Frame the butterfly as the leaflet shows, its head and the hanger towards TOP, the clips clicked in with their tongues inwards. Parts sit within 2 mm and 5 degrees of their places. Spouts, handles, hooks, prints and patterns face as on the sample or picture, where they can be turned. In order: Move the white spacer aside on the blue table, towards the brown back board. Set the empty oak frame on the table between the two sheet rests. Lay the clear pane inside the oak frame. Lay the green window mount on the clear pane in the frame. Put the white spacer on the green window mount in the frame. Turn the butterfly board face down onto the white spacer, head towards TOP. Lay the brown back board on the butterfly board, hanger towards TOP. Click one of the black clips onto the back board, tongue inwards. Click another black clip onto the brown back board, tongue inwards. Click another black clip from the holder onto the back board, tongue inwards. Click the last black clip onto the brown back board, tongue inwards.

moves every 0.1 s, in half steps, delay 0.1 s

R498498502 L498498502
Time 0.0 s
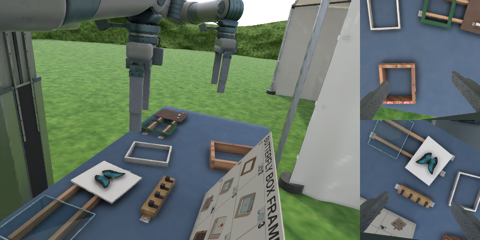C522 R481554375500600500498500600128e439496302 L540548456500600500498500600128e496481529

B499500495
B497501482
B493502464
B490502448
B488502438
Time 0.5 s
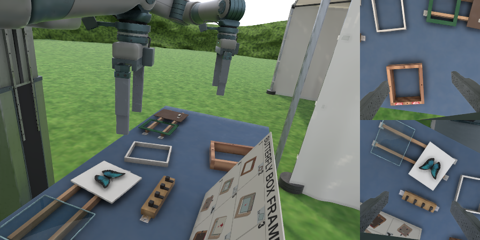C522 R474554368499600500505500600128e430496299 L539548445500600500505500600128e498481523

B488503433
B488504433
B489503439
B491502450
B494501466
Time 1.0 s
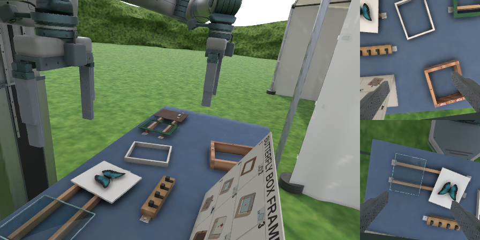C522 R444553349500600500529500596128e381496292 L525548407500600500529500596128e506481490

B497501484
hold
hold
hold
hold
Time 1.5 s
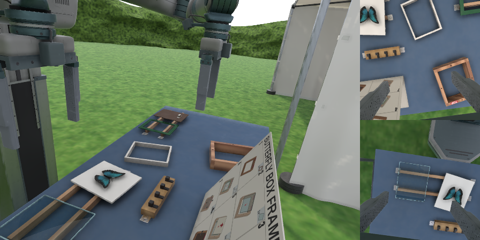C522 R440554347500600500532500595128e376496293 L524548403500600500532500595128e506481487

hold
R498500502 L498500502
R500508504e504512502 L500508504e498512496
R500522504e504526502 L500522504e498524496
R500536504e502540500 L500538504e498540496
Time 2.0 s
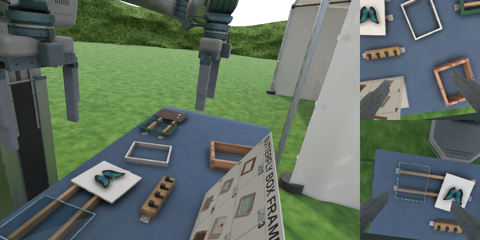C522 R440554347500600500532500595128e376497293 L523549403500600500532500595128e506481487

R498550502e502550500 L498552502e498552496
R498560502e500558502 L498560502e498560496
R498560502e500558502 L498560502e498558496
R500554502e502556502 L500552502e498554496
R500550502e502552500 L500550502e498552496
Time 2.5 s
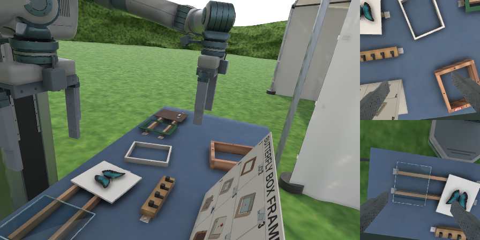C522 R440565347500600500532500595128e376506293 L523560403500600500532500595128e506491487

R498548502e504552500 L498548502e500552496
R498552502e502556500 L498552502e500556496
R498554502e502558500 L498554502e500558496
R500554502e502560500 L498554504e500558496
R500556502e502560502 L498556504e498560496
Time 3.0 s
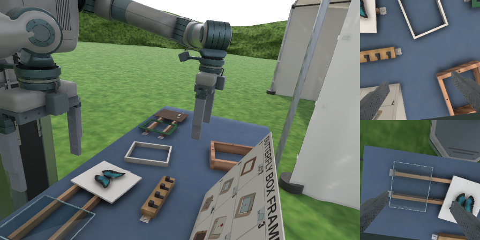C522 R440578347500600500532500595128e376519293 L523572403500600500532500595128e506504487

R500550502e504556502 L498550504e498554496
R498548504e502552500 L500548502e498552496
R498546504e504552500 L500546502e500550496
R498552504e502556500 L500552502e500554496
R498552502e502558500 L498552502e500556496
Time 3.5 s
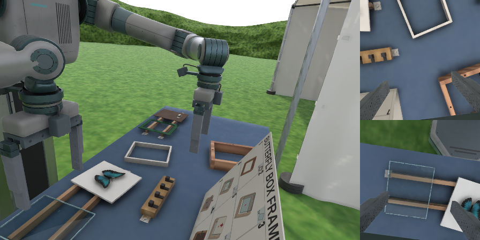C522 R440587347500600500532500595128e376528293 L523581403500600500532500595128e506513487

R500546502e504556500 L498546502e500554496
R500532502e504542500 L498532502e500542496
Re506526500
hold
R498500502
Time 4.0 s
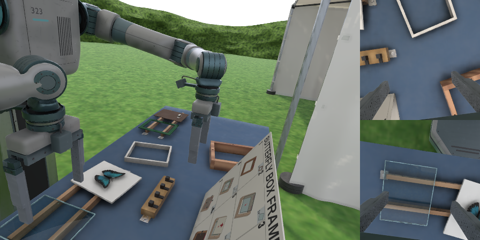C522 R440595347500600500532500595128e376537293 L523589403500600500532500595128e506522487

hold
hold
L490502508500498500500
L476502515500494500460
L451504531500490500460
L427506544500484500460
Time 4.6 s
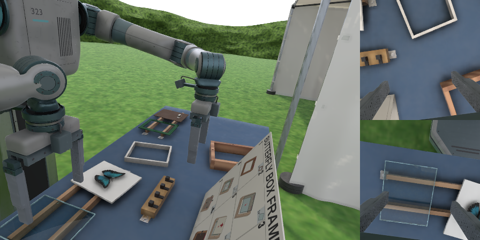C522 R440595347500600500532500595128e376538293 L522589404500600500531500595128e506523488

L401510558500480500470e503524560
L384512567500476500500
L374514573500474502500
L374516573500476502500
L384520567500480502500
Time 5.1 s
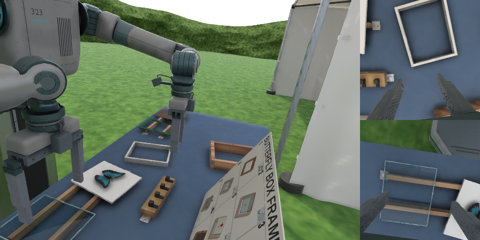C522 R440595347500600500532500595128e376538293 L501591416501600500516500599068e506529502

L401522558
L425522544500492502500
L447518531
L468510519
L484504512
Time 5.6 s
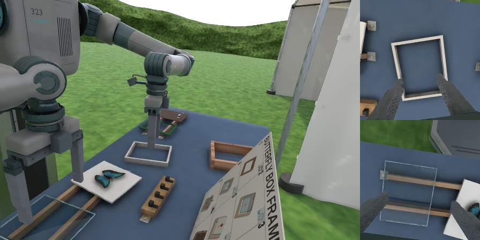C522 R440595347500600500532500595128e376538293 L485595425501600499508501600068e504535508

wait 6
L498498502
hold
hold
L498508502
L498520502
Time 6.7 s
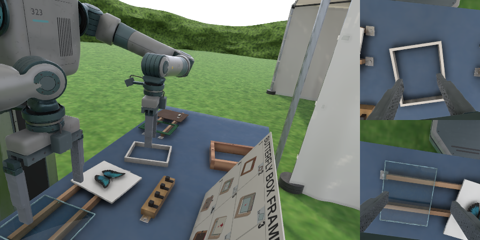C522 R440595347500600500532500595128e376538293 L483596426500600500508500600068e504536508

L498534504e494514502
L500544502e492518502
L500548502
L498546502
L500538502
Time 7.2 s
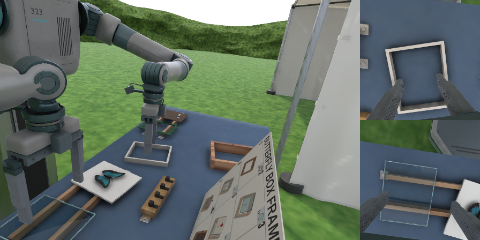C522 R440595347500600500532500595128e376537293 L483604426500600500508500600068e503538509

L498530502
L500520502
L500510502500500500523
hold
hold
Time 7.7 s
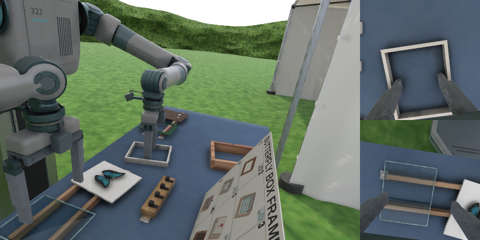C522 R440595347500600500532500595128e376537293 L483609426500600500508500600087e502542509

L498498502
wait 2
R500490504500504500500 L498482502
R502484508500512500460 L502462506
R508482518500530500460 L516434518500502500500
R515486530500550500468 L535420537500504500500
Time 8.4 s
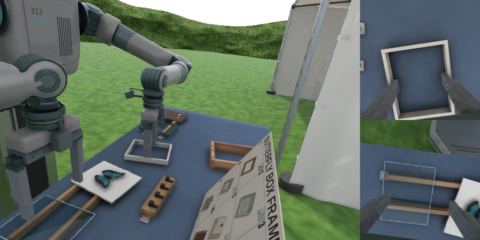C522 R441593348500600500538500593089e377538293 L484604427500600500508500600088e503539510

R521488543500574500500e554518515 L566436568500506500500
R527488553500594500500e570504516 L596462596500508500500
R531488561500608500500e578498516 L613486615500510500500
R535486563500616500500 L619496623500510500500
R534486565500622500500 L619500623500510500500
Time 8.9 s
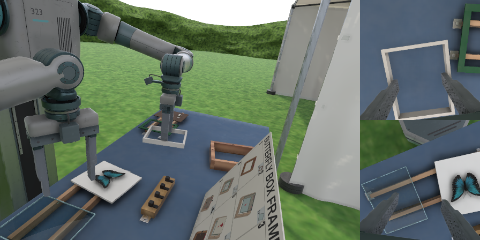C522 R445591356500600500580500559087e387539295 L499596442500600500513500599088e504532524

R534486565500624500500 L621502625500510498500e477466607
R534486565500622500500e585512538 L623502625500510498500
R535488563500616500500e585476524 L623504625500510498500
R534494565500600500500e586454518 L615512617500510498500
R534504567500578500500e583456522 L604526604500508498500
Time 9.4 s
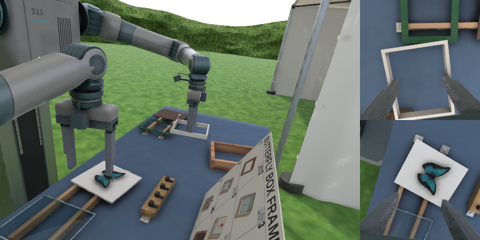C522 R453589370500600500596500473087e407540302 L526598469499600500521501598088e498524550

R531512561500550500500e571476528 L574544578
R527516551e555496529 L545558547
R515512532e532504519 L519554522502502498500
L506542508
L500522502
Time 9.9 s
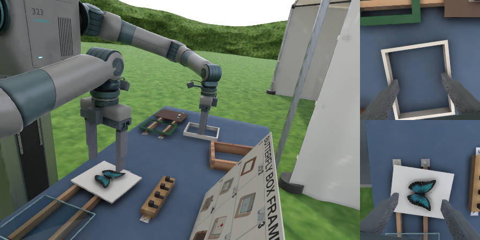C522 R458591380499600500588500453087e417538307 L536607480500600500523500597088e495526554

L498510500500500500490
L498502500500500500490
L498500500500500500493
L498498500
hold
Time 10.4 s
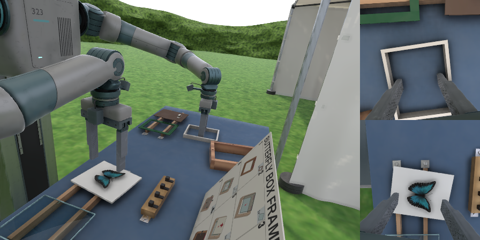C522 R459591380500600500588500453087e418538307 L536609480500600500524500597071e495528553

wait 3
L498496498
R496498500
hold
hold
R498498500
hold
hold
R500510500 L498482500
R500522500 L498462498
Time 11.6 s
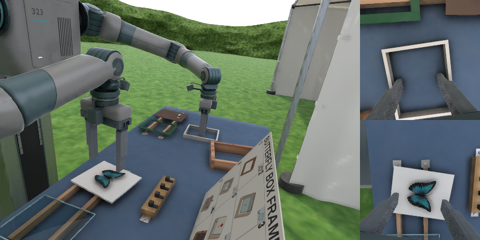C522 R458591380500600500588500453087e418538307 L536609479500600500524500597071e495528553

R498540500 L504428494
R498552498 L512406482500498500464
R498554498 L539406451500494500500
R498548498 L566424416500488500500
R500536500500502498500 L589446386500486500500
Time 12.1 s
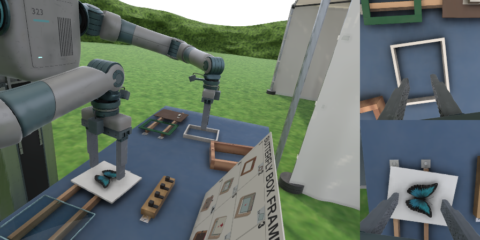C522 R458600380500600500588500453087e415543308 L540594475500600500522500598035e499522547

R498526500 L599462372500484500500e554480339
R496514502500498498500 L595478376500486500500
R492504504500494498500 L585494388500490498500
R484502506500488500500 L566506414
R476502507500484500500 L547512439
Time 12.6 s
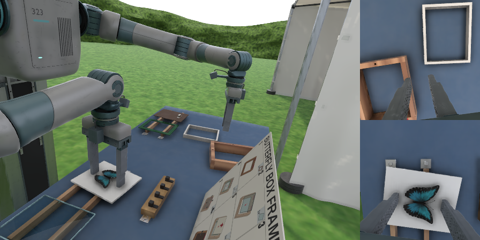C522 R459604380500600500589500453087e414544308 L557589454499600500513500599035e507519522

R470502509500480500500 L529510467
R468502509500478500500 L512504484
R472502509500482500500
R480500506500486500500
R488492504
